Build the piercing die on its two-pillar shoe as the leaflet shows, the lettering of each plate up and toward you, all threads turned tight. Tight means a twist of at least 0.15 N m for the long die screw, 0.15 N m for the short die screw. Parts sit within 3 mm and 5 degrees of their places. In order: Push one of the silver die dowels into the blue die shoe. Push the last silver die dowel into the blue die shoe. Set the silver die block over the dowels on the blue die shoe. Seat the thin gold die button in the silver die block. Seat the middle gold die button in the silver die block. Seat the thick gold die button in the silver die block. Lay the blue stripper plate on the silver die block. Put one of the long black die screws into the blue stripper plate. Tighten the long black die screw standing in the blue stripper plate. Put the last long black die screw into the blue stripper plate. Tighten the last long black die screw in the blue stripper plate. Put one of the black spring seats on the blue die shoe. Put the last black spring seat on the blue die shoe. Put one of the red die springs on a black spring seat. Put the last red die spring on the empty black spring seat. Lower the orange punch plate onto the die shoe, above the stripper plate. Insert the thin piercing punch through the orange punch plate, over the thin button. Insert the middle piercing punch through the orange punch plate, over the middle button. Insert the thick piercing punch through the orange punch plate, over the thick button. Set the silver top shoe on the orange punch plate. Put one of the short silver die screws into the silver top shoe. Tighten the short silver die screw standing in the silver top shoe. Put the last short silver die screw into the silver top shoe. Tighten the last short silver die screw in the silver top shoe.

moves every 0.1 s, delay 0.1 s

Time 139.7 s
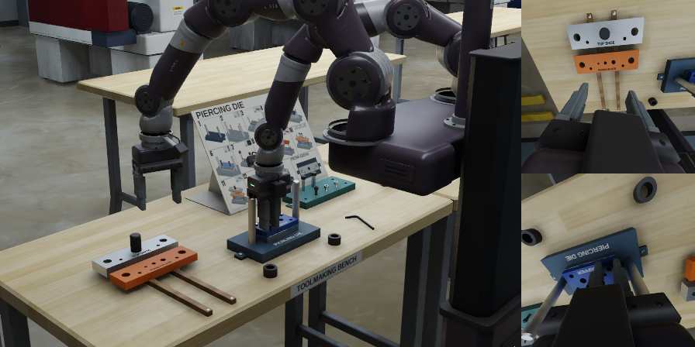C519 R501666635500600500428500430020e533547634 L443638601500600500587500549070e487529585

R501499500500466500500
hold
hold
R502499501500504501500
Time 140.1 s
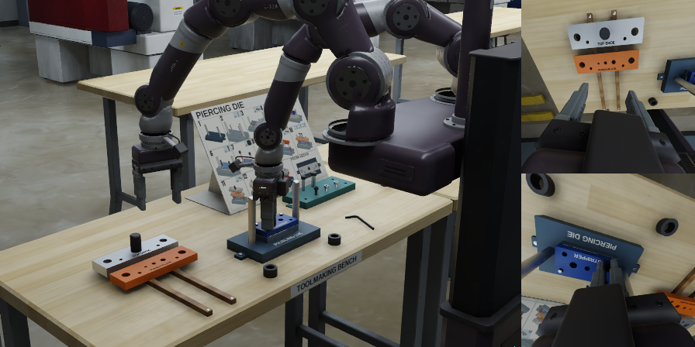C519 R501666635500600500472500404012e533547634 L443638601500600500587500549070e487529585

R502499501500524500500
R502500501500545500500
R502500501500556500500
R502500501500558500500
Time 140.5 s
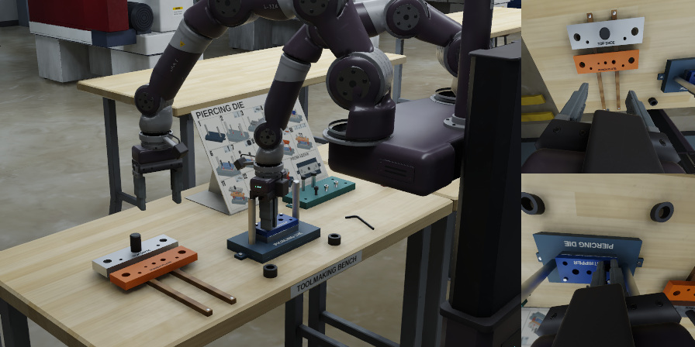C519 R501666635500600500442500419012e534547634 L443638601500600500587500549070e487529585

R502500501500558500500
R502499501500558500500
R502499501500558500500
R502499501501558500500
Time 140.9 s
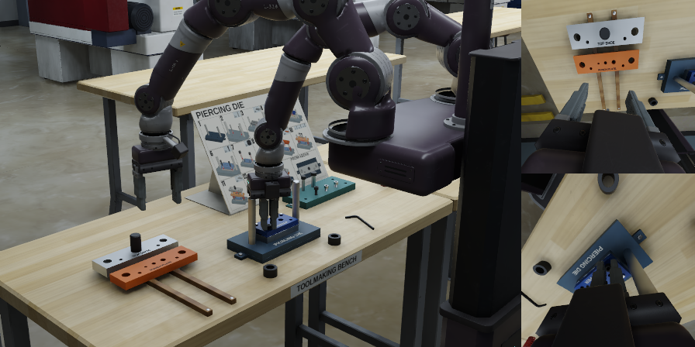C519 R501666635500600500400500490012e534547634 L443638601500600500587500549070e487529585

R502499501501558500500
R502499501500558500500
R503499501500557500500
R503499501500558500500
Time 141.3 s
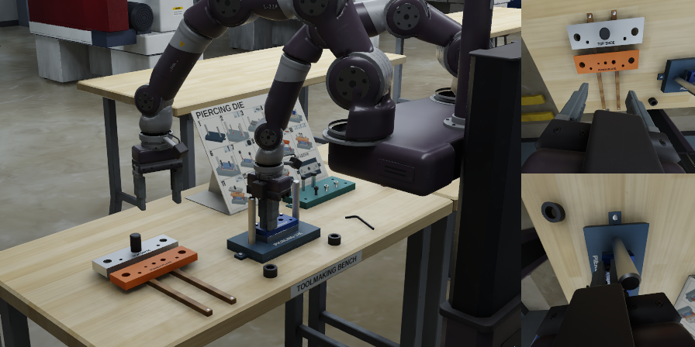C519 R501666635500600500427500569012e534547634 L443638601500600500587500549070e487529585

R503499501500558500500
R503499501500558500500
R503499501500558500500
R503499501500558500500
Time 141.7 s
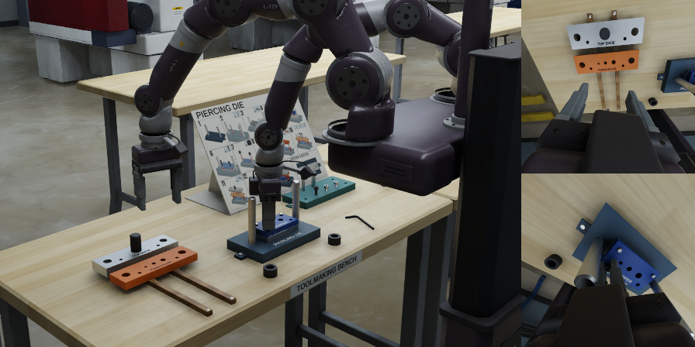C519 R501666635499600500503500600012e534547634 L443638601500600500587500549070e487529585

R503499501500558499500
R503499501500558499500
R502499501500558500500
R502499501500558500500
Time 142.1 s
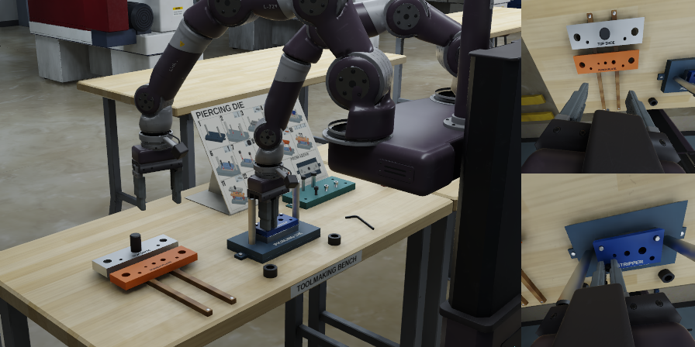C519 R501666635500600500577500563012e534547634 L443638601500600500587500549070e487529585

R502499501500558500500
R502499501500558500500
R502499501501558500500
R502499501501554500510
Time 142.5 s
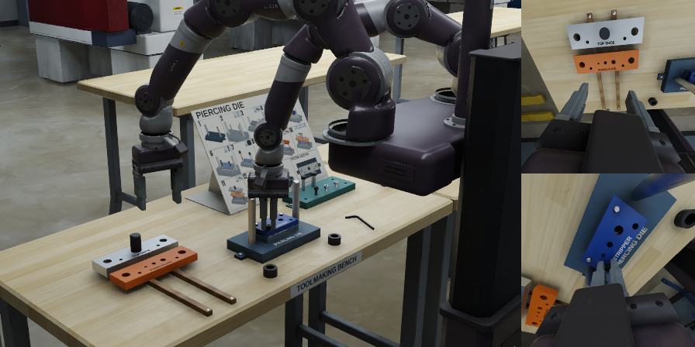C519 R501666635500600499599500484012e534548635 L443638601500600500587500549070e487529585

R502499501500534500509
R502499500500513500500
hold
hold
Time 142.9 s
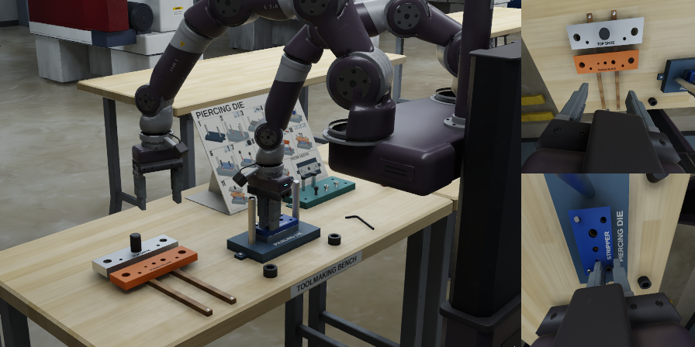C519 R501666635500600500577500437021e534548634 L443638601500600500587500549070e487529585

hold
hold
hold
R501499500500476500500
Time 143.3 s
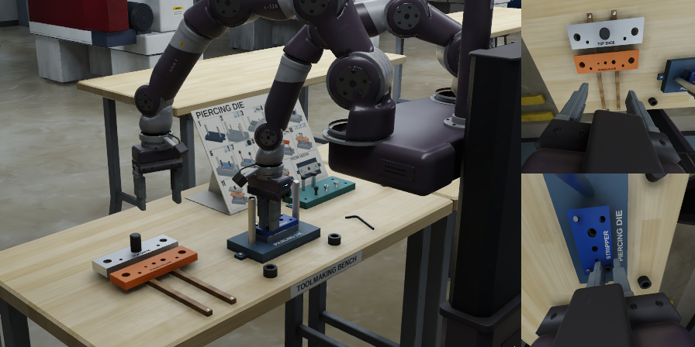C519 R501666635500600500577500437021e534548634 L443638601500600500587500549070e487529585

R501499500500453500500
R501499500500444500500
R501499500500443500500
R501499500499443500500
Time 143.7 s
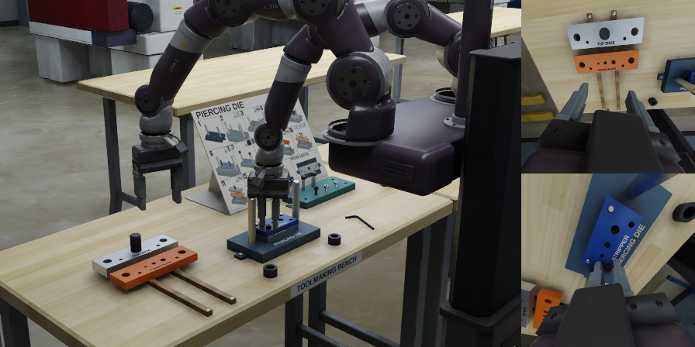C519 R501666635500600500600500497021e534548634 L443638601500600500587500549070e487529585

R501499500499443500500
R501499500500443500500
R502499500500443500500
R502499500500443500500
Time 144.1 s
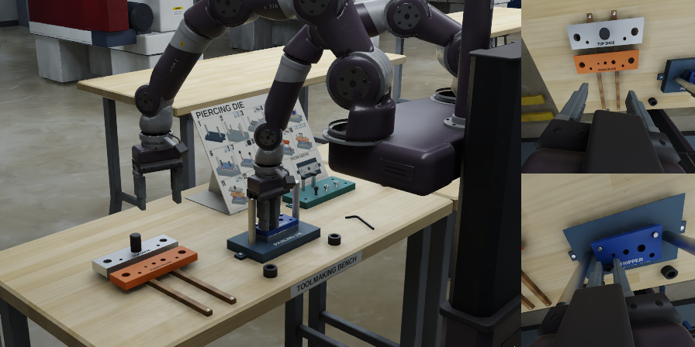C519 R501666635500600500568500573021e534548634 L443638601500600500587500549070e487529585

R501500500500443500500
R501500500500443500500
R501499500500443500500
R501498500500443500500
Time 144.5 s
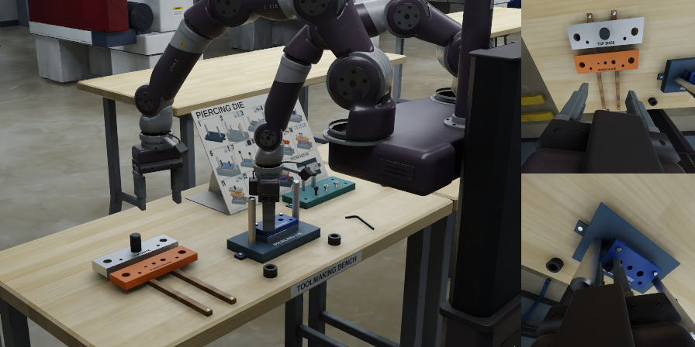C519 R501667635500600500490500599021e534548634 L443638601500600500587500549070e487529585

R502499500500443500500
R502499500500443500500
R501499500500443500500
R501499500500443500500
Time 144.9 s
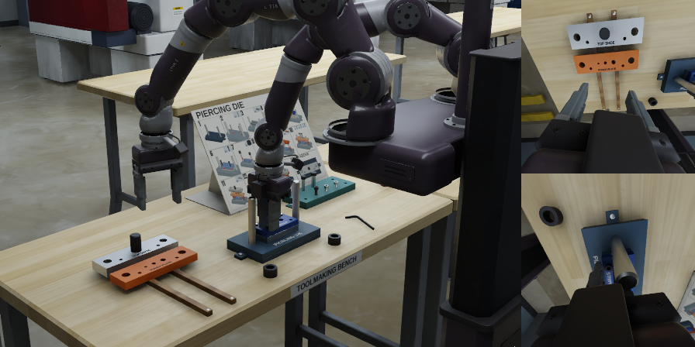C519 R501666635500600500418500558021e534548634 L443638601500600500587500549070e487529585

R502500500500443500500
R502499501500443500500
R501499501500443500500
R501499500500443500500
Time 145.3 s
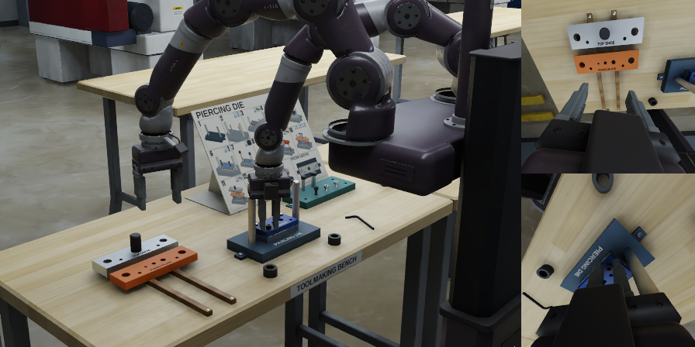C519 R501666635500600500403500477021e534548634 L443638601500600500587500549070e487529585

R501499500499443500500
R501499500499443500500
R501499500500447500480
R502499500500466501500
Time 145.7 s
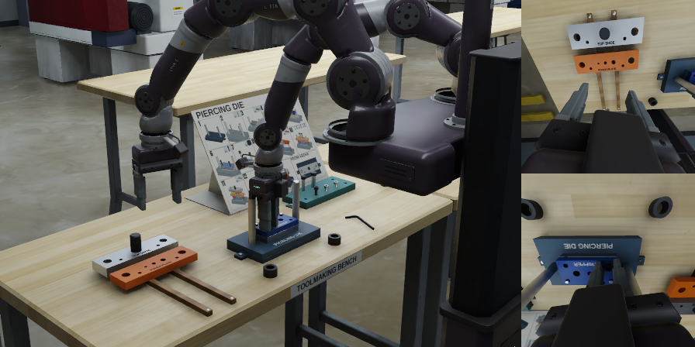C519 R501666635500600500453500412021e534548634 L443638601500600500587500549070e487529585

hold
R502499500500499500500
R502499500500504500500
R502499500500524500500
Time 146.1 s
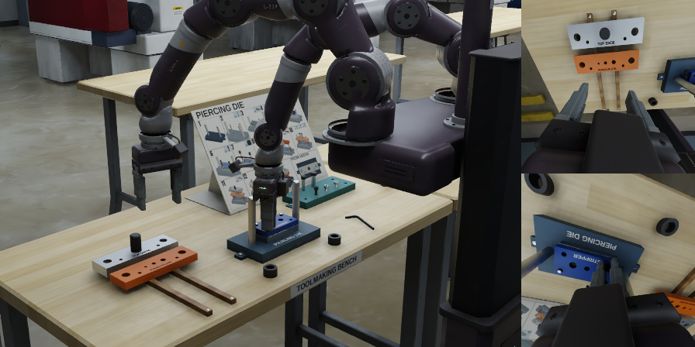C519 R501666635500600500471500404012e534548634 L443638601500600500587500549070e487529585

R502499500500545500500
R502499500500555500500
R502499500500557500500
R502499500500557500500
